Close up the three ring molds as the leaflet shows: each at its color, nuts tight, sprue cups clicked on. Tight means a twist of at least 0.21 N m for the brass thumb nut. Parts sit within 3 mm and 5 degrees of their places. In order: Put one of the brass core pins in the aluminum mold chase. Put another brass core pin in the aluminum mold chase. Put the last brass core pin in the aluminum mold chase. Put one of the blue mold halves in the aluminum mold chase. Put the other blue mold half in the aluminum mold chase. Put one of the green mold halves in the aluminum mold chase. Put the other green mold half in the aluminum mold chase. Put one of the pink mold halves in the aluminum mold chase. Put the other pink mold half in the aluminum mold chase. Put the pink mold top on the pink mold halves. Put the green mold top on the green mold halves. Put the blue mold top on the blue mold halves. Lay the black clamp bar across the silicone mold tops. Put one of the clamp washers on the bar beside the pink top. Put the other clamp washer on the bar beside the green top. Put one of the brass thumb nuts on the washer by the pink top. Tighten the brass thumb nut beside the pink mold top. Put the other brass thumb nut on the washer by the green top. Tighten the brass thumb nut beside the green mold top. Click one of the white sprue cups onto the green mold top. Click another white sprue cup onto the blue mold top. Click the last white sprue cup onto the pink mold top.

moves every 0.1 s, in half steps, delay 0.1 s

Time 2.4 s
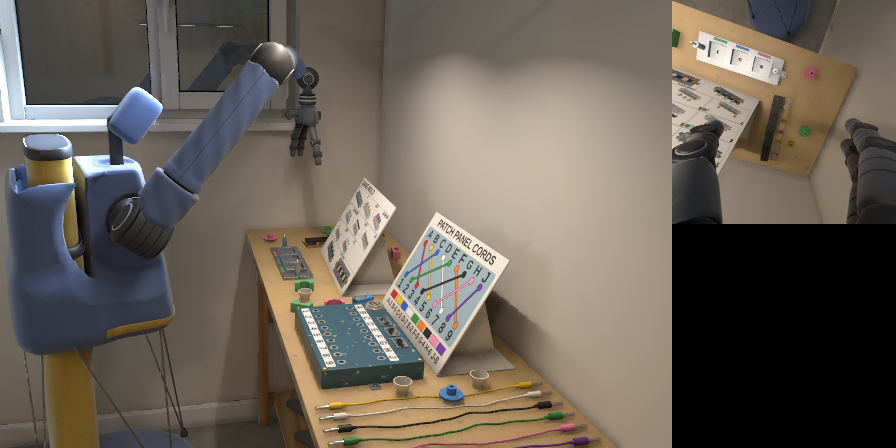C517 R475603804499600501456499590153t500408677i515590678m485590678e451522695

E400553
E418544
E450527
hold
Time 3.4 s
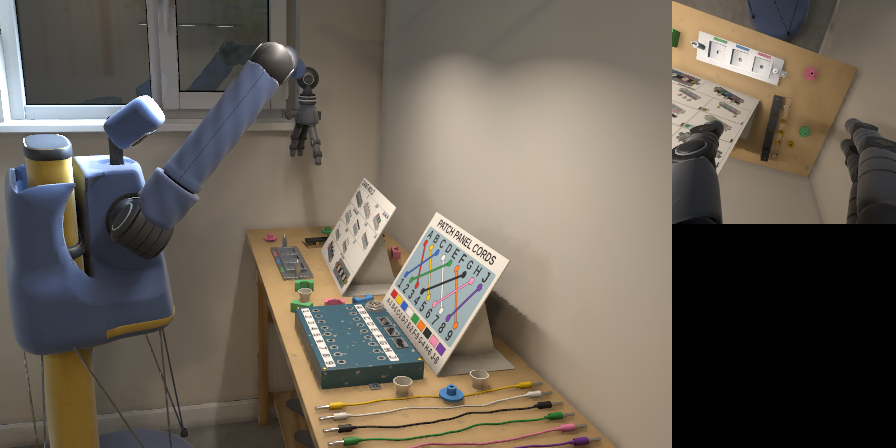C517 R475603803499600501456499590153t500408677i515590678m485590678e451522695

R510518506500496500500t500512500i500488500m500488500e500502506
R516530508500490500500t500511500i500489500m500489500e496500508
R522536509500484500500t500510499i500490499m500490499e494498508
R522538509500482500500t500507500i500489500m500489500e494500508
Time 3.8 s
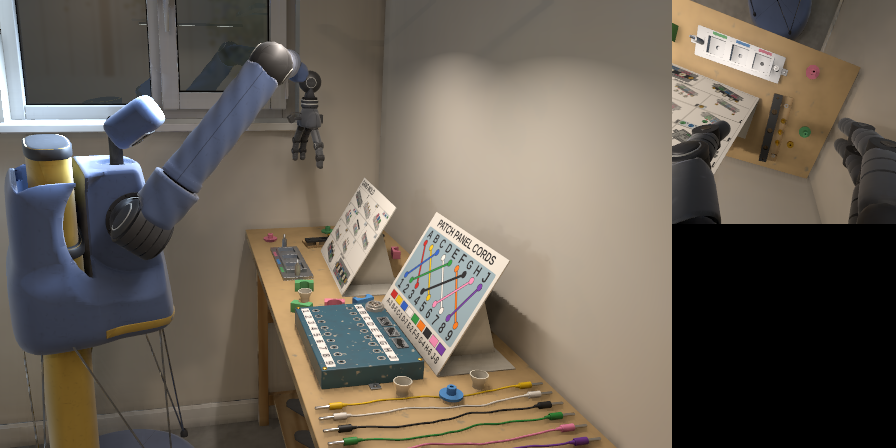C517 R477607804499600500452499588139t500419677i515579679m485579679e450522695

R522540507502480498500t500506500i500489500m500489500e504506508
R524542507502478498500t500506500i500488500m500488500
R524540507500478500500t500507500i500489500m500489500
R522540507500478500500t500507500i500489500m500489500
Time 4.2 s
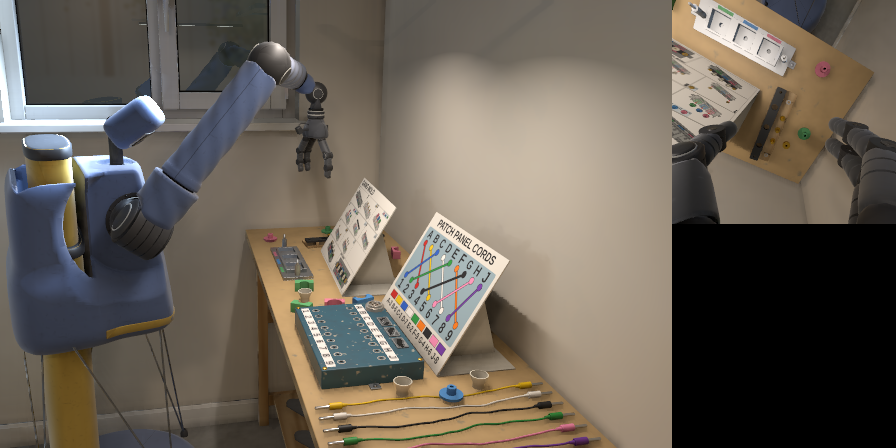C517 R483616806499600500440499580118t500427677i515567678m485567678e450523697

R520542509500478498500t500508500i500488500m500488500
R520542509502478498500t500508500i500488500m500488500
R520542507502478500500t500509500i500488500m500488500e528528511
R520540507500478500500t500509500i500488500m500488500e528528513
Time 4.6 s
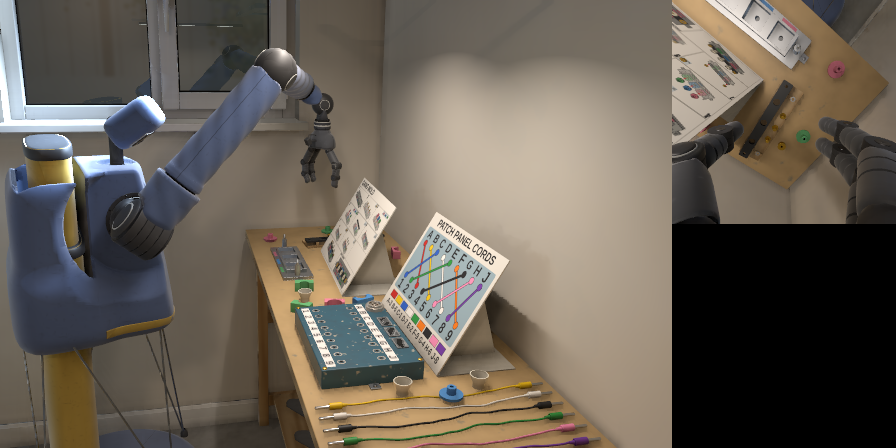C517 R488626808499600500427500569095t500436677i515553678m485553678e454527700

R522542507500478498500t500509500i500488500m500488500e522526515
R520542509500478498500t500509500i500488500m500488500e518524515
R520542507500478500500t500509500i500488500m500488500e516522516
R522540507500478500500t500511500i500488500m500488500e514520516
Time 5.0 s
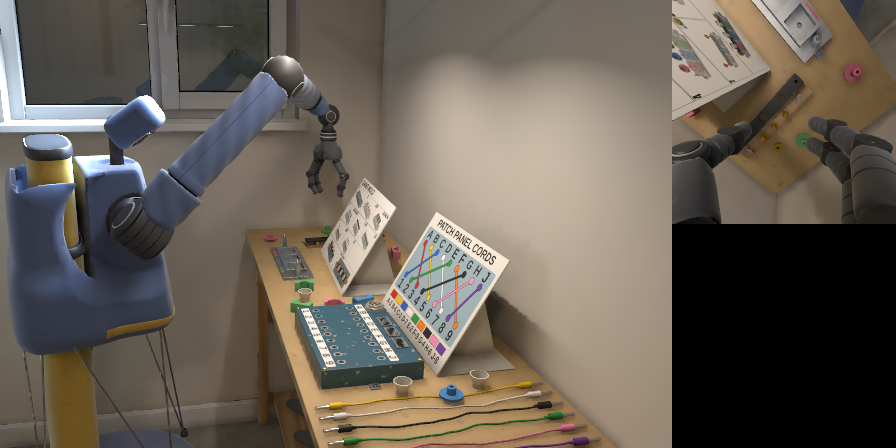C517 R494635809499600500417500555070t500447677i515539678m485539678e459532702

R522542509500478498500t500512500i500487500m500487500
R522540509502478498500t500512500i500487500m500487500
R524540509502478500500t500513500i500494500m500494500
R526538507500478500500t500513500i500494500m500494500
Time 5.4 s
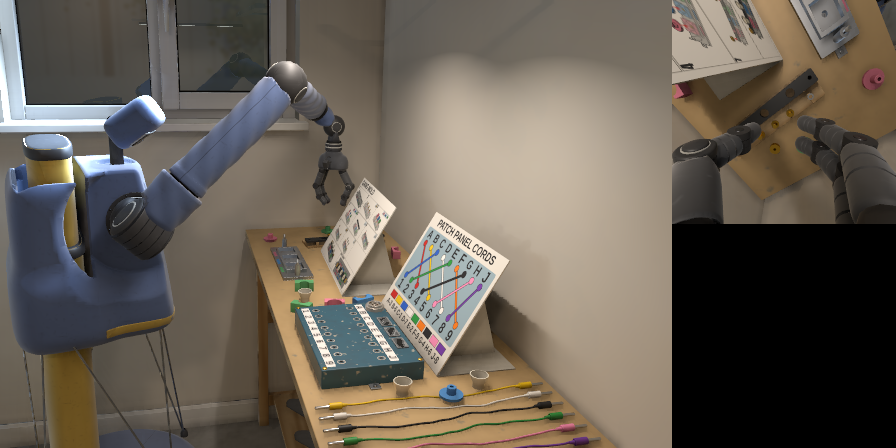C517 R499645811500600500409500541042t500460677i515525678m485525678e461535706

R524538509500478498500t500513500
R524536509500480498500i500499500m500499500
R524530509502484498500t500506498i500494498m500494498
R518522507502490498500t500504500i500499500m500499500e522532511
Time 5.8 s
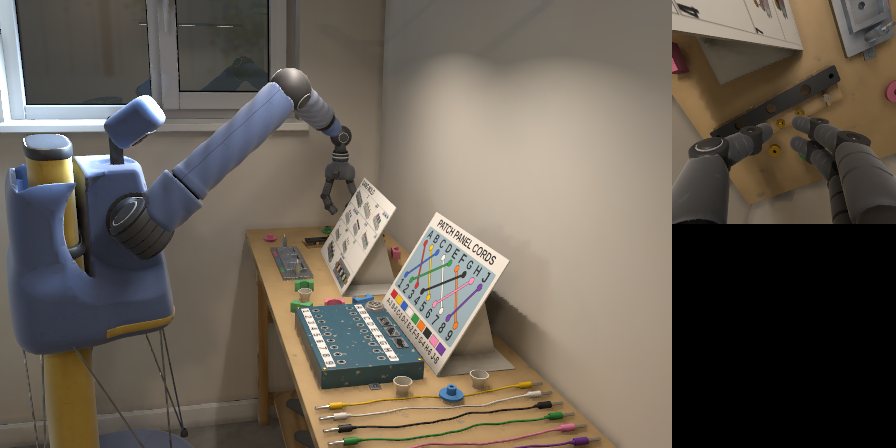C517 R505653812499600499404500527024t500474677i515519678m485519678e463540710

R512516504t500506498i500495499m500495499e524534509
R508510504500498500500t500512496i500492497m500492497e516524510
R504504504t500501500i500500499m500500499
Ri500504501m500504501
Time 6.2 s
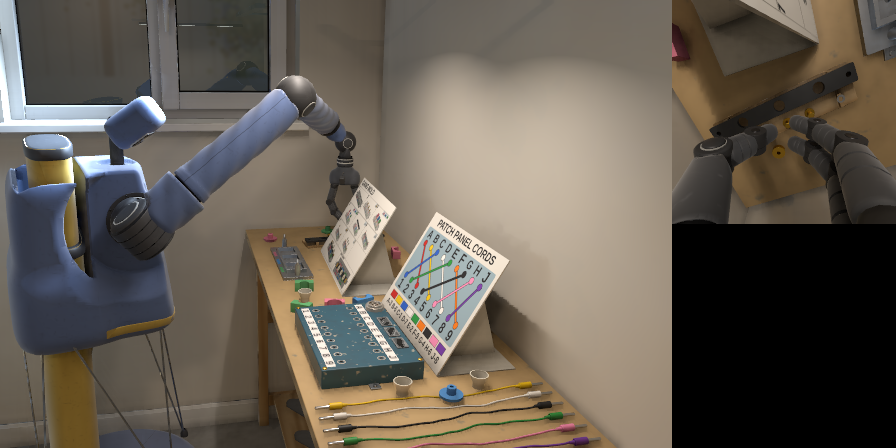C517 R509658814500600500402500521010t500482675i515515677m485515677e467545711

hold
hold
hold
hold
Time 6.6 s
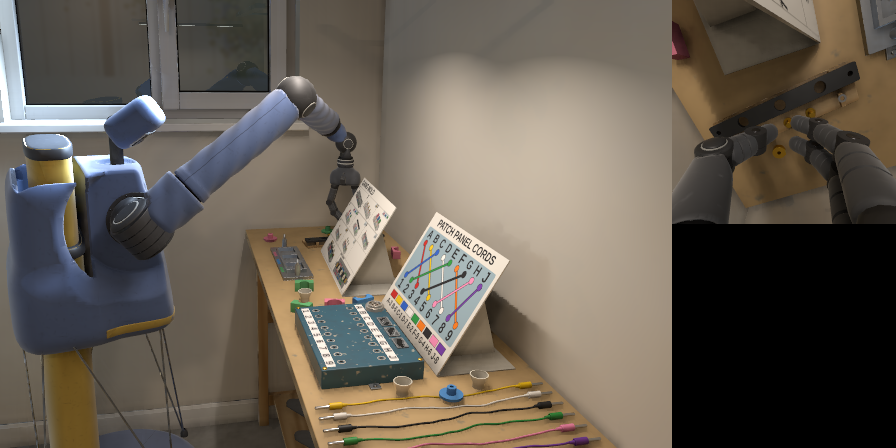C517 R509658814500600500402500520016t500480676i515518678m485518678e467545711

R496496502
R494496502
hold
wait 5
Re506502506
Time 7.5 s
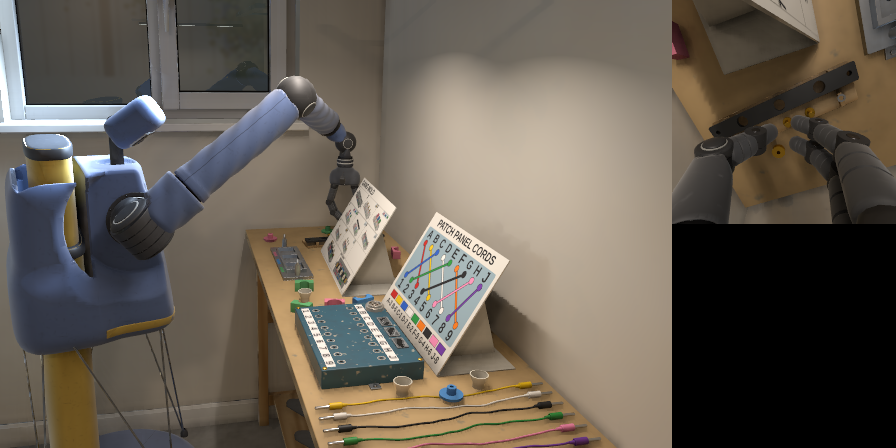C517 R509658814500600500402500520016t500480676i515518678m485518678e467545711

hold
Re508498506
R496500500e508498506
Re510496506
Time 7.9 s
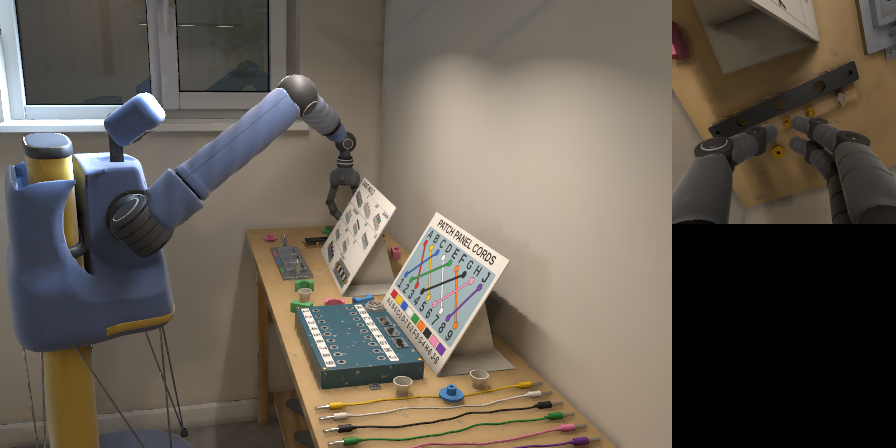C517 R509658814500600500402500520016t500480676i515518678m485518678e468544711

Re510498506
Re512494506
Re512494508
Re512494508
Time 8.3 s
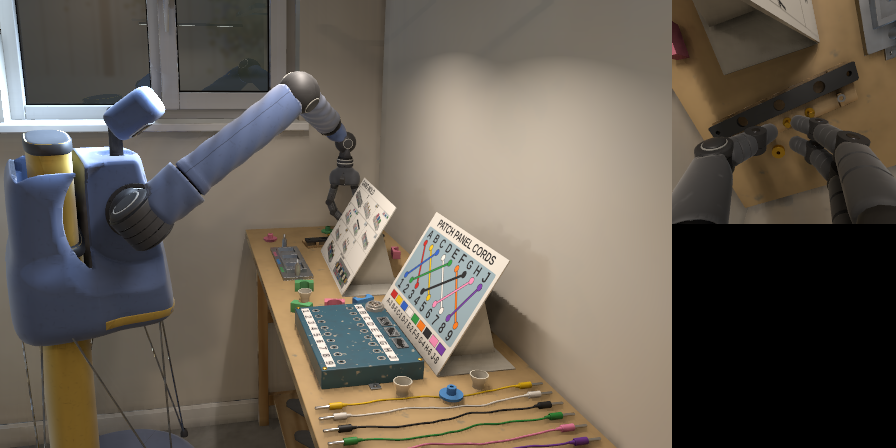C517 R509658814500600500402500520016t500480676i515518678m485518678e469542712

Re512494508
Re514490508
Re514490508
Re514490508
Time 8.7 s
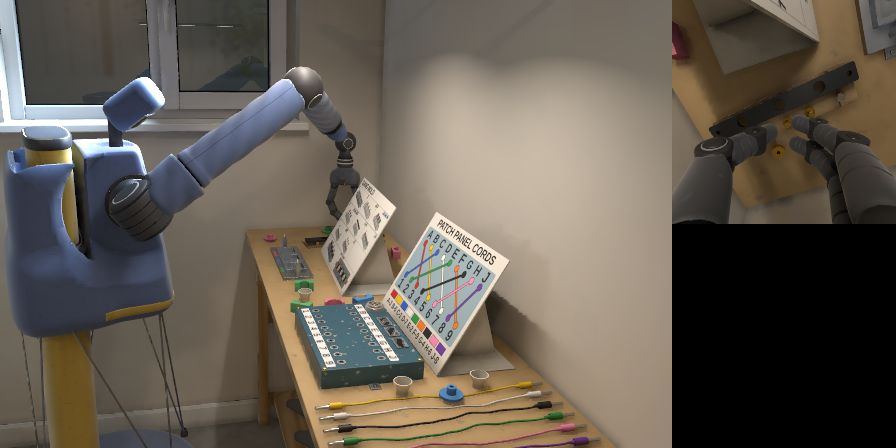C517 R509658814500600500402500520016t500480676i515518678m485518678e472538712

Re514490508
R498498500e516488508
Re516488510
Re516488510
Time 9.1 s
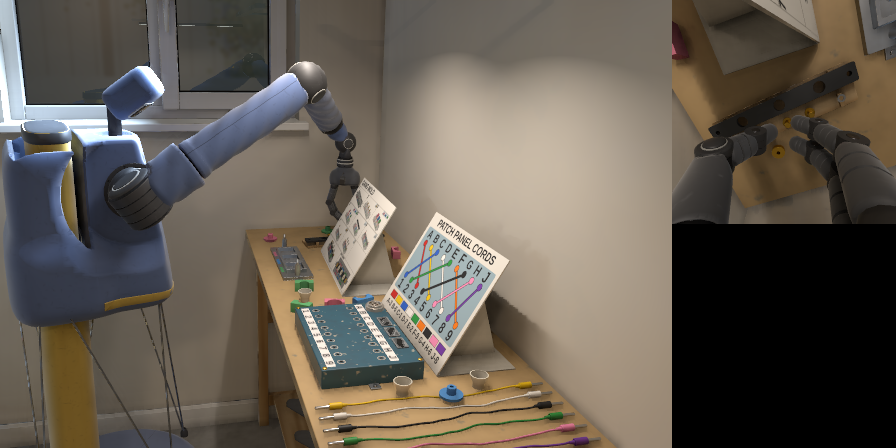C517 R509658814500600500402500520016t500480676i515518678m485518678e474535713

Re514488510
Re514488510
Re514488510
Re514490510
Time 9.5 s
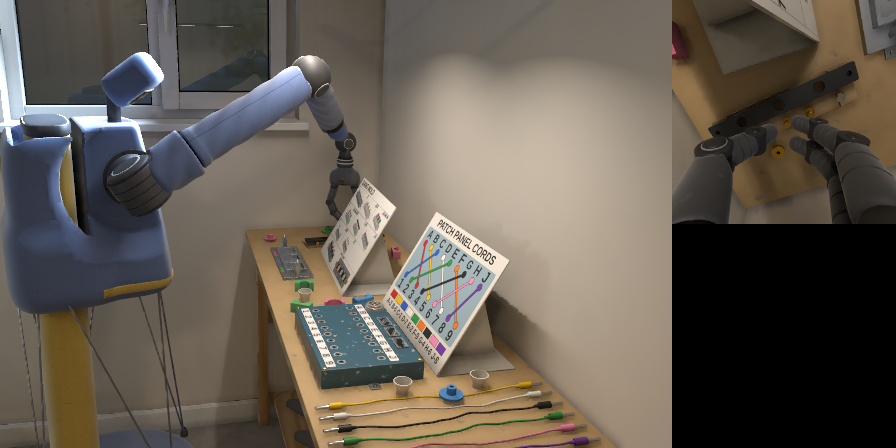C517 R509658814500600500402500520016t500480676i515518678m485518678e477531714

Re514490510
Re514490510
Re512490510
Re510490510
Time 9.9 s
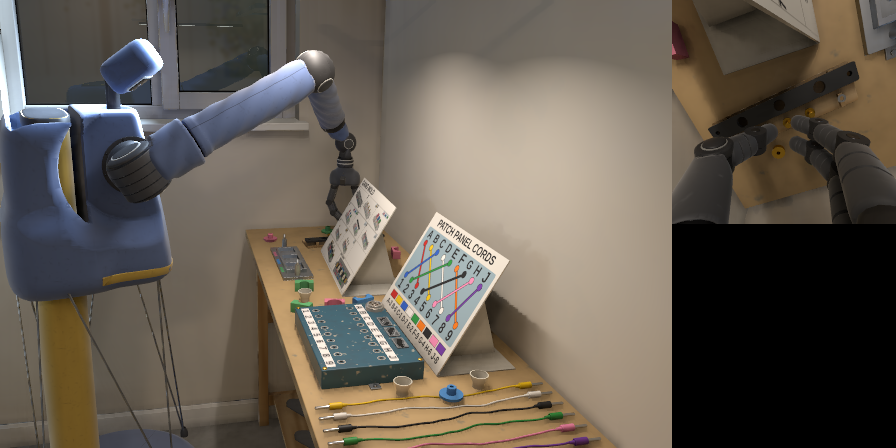C517 R509658814500600500402500520016t500480676i515518678m485518678e480527715

Re510492510
Re510492510
Re510492510
Re510492510
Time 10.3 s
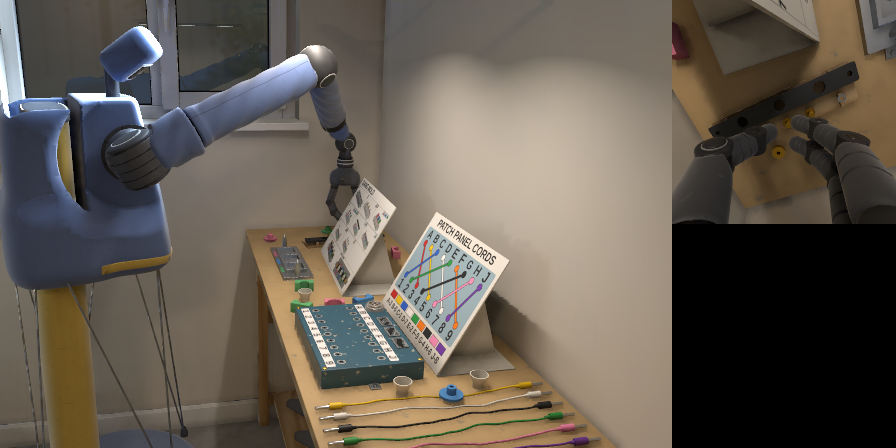C517 R509658814500600500402500521016t500480676i515518678m485518678e481523717

Re510492512
Re510490512
Re510490512
Re510492512
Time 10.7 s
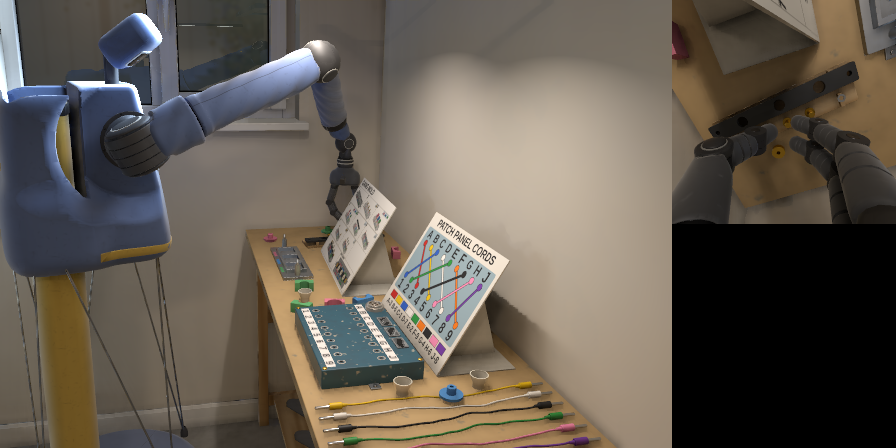C517 R509658814500600500402500521016t500480676i515518678m485518678e483520718

Re508492512
Re508492512
Re508492512
Re508490512
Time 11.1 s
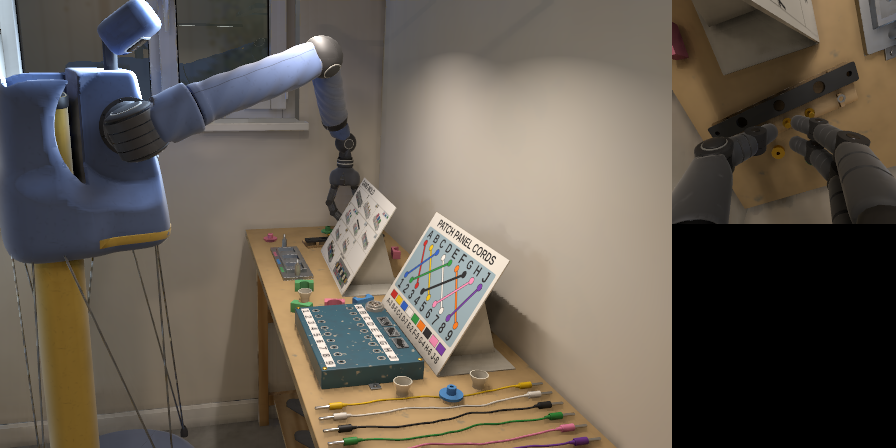C517 R509658814500600500402500521016t500480676i515518678m485518678e485517720

Re506492512
R496496500e506494512
Re506494510
Re506494512
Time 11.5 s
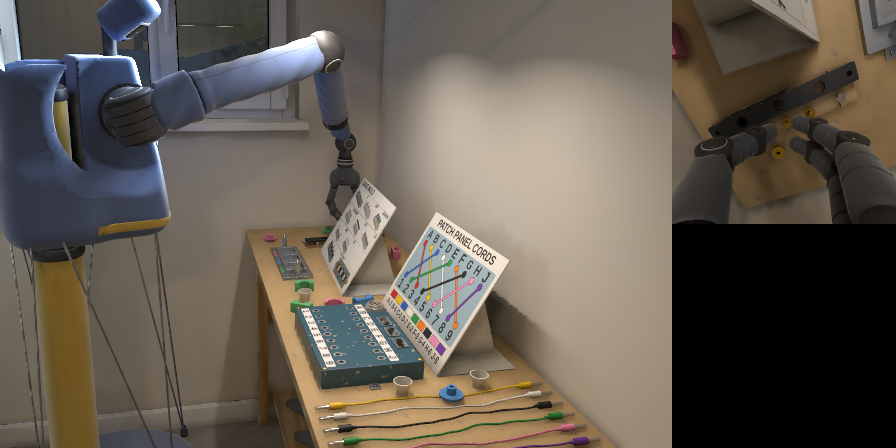C517 R509658814500600500402500521016t500480676i515518678m485518678e486513722

Re504494512
Re504494512
Re504498510
Re504498510
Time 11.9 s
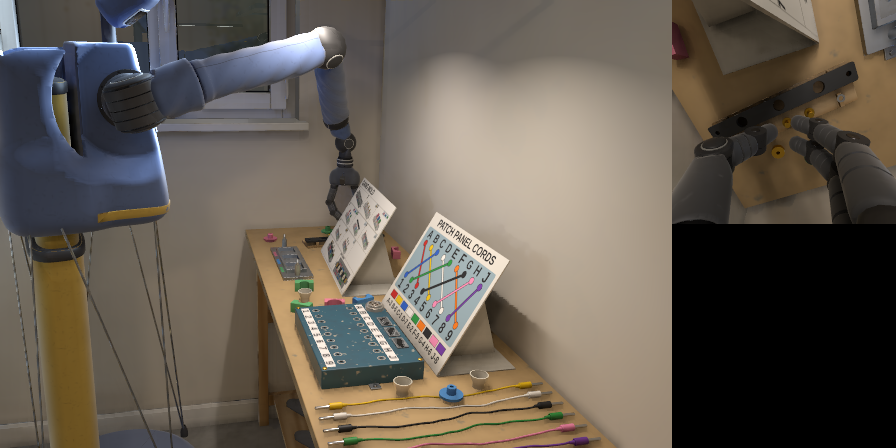C517 R509658814499600500402500521016t500480676i515518678m485518678e487510724

hold
Re502500508
Re500502508
Re500498508
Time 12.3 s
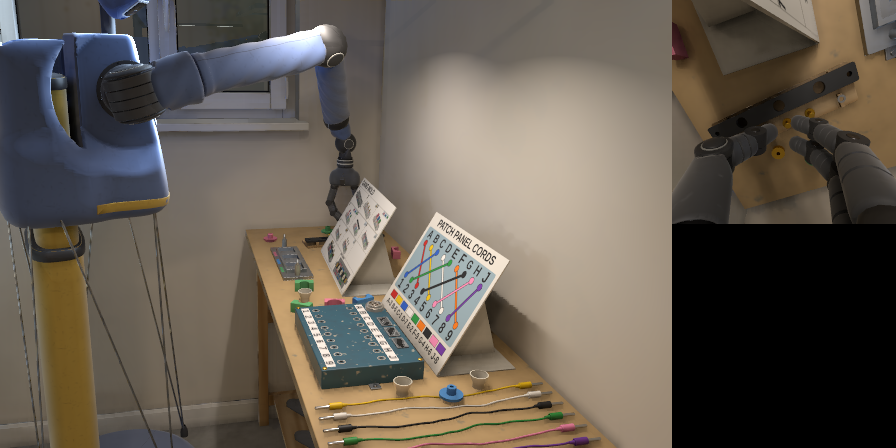C517 R509659814500600500402500521016t500480676i515518678m485518678e488509725

Re500504508
R498494502e500500508
Re502506506
hold
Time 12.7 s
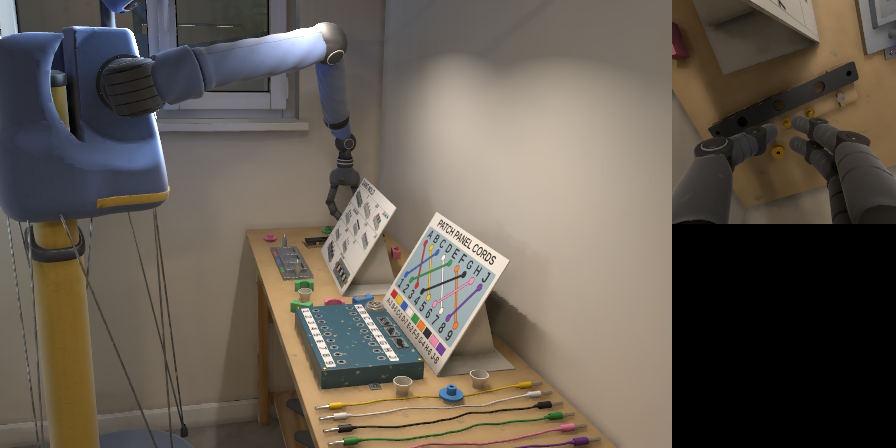C517 R509658814500600500402500521016t500480676i515518678m485518678e488507725

hold
Re498504506
hold
hold
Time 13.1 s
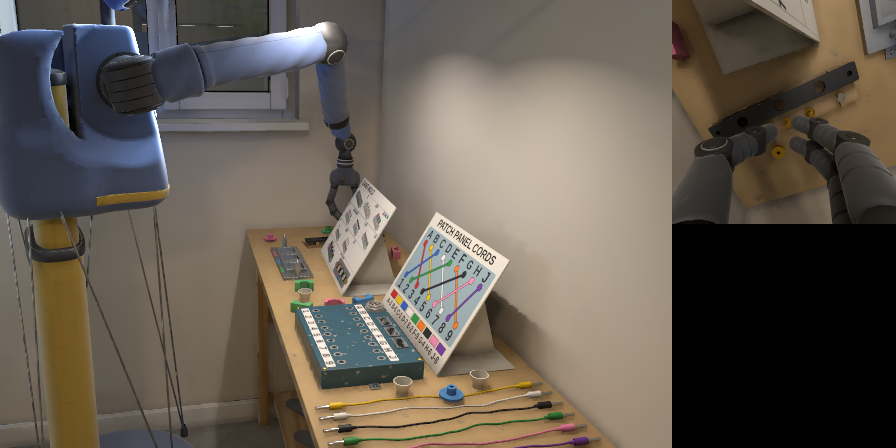C517 R509658814500600500402500521016t500480676i515518678m485518678e488507726

hold
hold
R496484500e506508494
R496472502e512514486
R496470504502500500500e514518484
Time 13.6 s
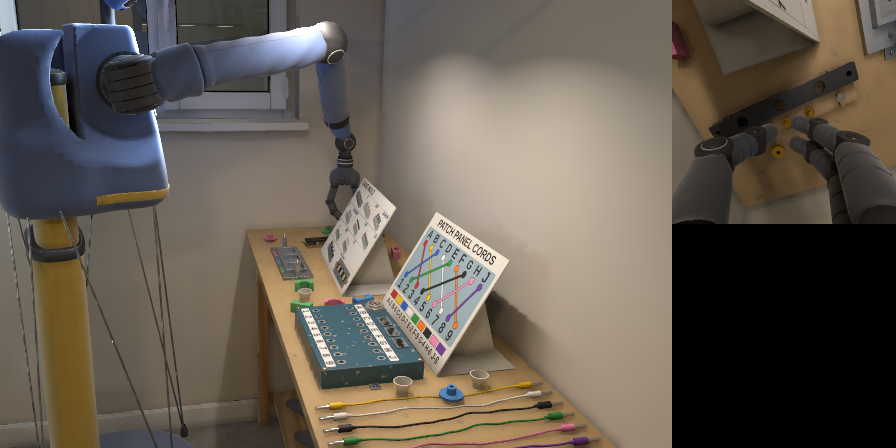C517 R509657814500600500402500521016t500480676i515518678m485518678e489507725

R496482508504500502500e514522484
R496502512510498504500e523540469
R496526512516498506500
R498544512522498509500
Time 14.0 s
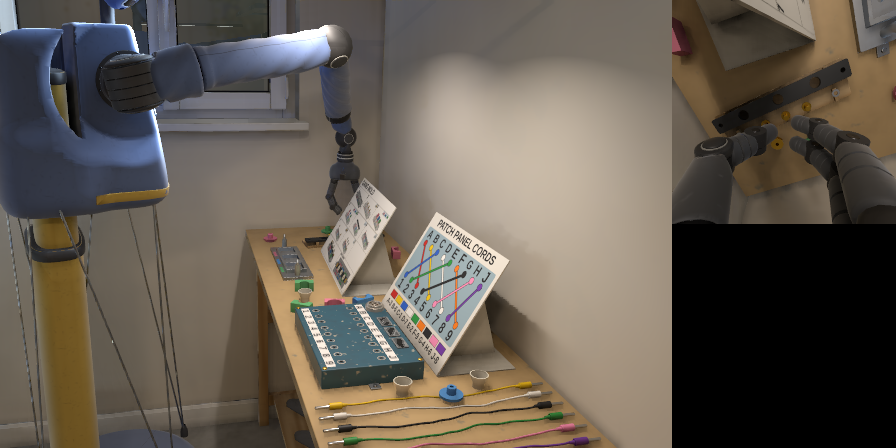C517 R509654816499600504402498520016t500480676i515518678m485518678e493511719

R496544514526498509500
R496540510522500507500
R494534508518500507500
R494528508512500504500
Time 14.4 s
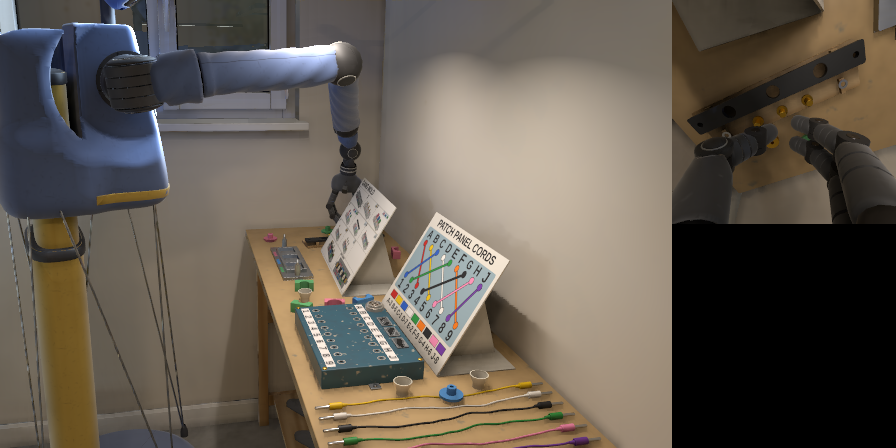C517 R509663818493598518402490518016t500480676i515518678m485518678e499522709

R496522504
R496514502
R496510500
hold
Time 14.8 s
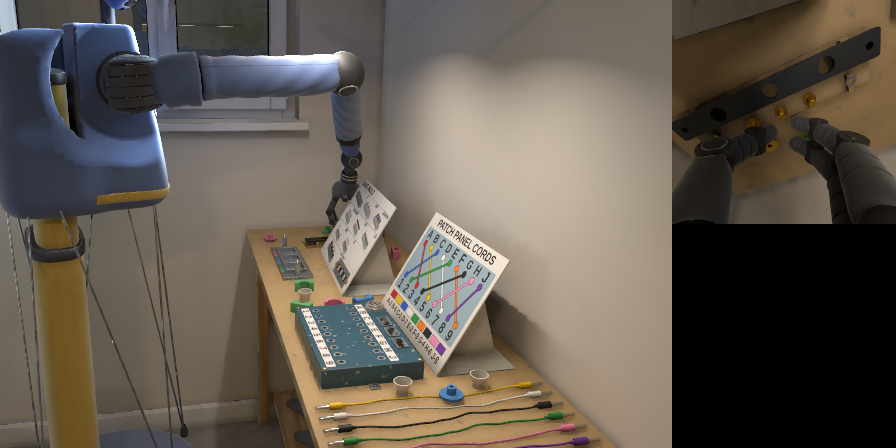C517 R508669820491597524402486517016t500480676i515518678m485518678e500528706

hold
hold
hold
R498504502
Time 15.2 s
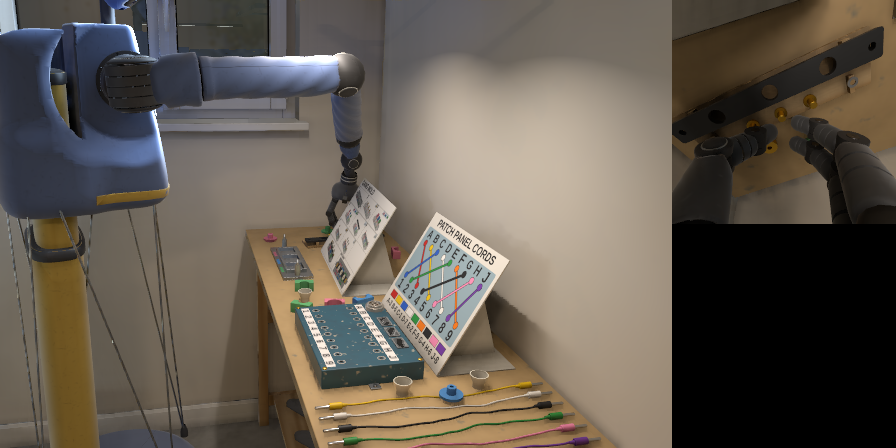C517 R508670820491597525402486517016t500480676i515518678m485518678e500528706

R500512502
R500520500
R500520500
R498518500e498514510
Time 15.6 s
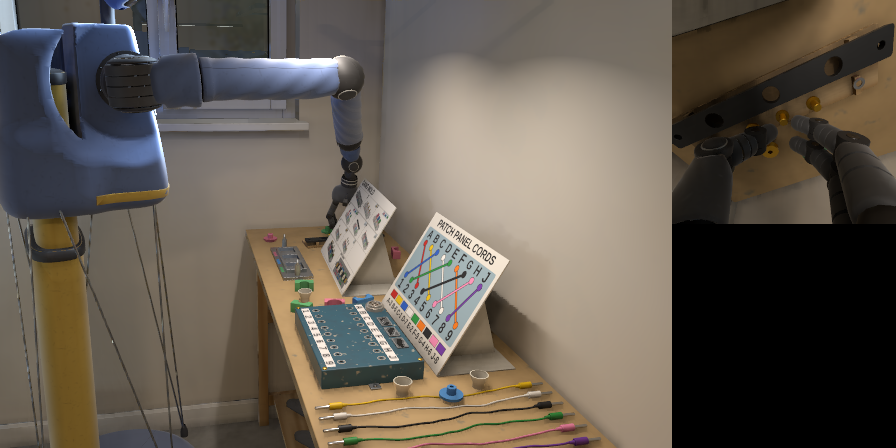C517 R509673820491597524403486517016t500480676i515518678m485518678e500530706

R496514500
hold
R496500502
Rt500503500i500496500m500496500
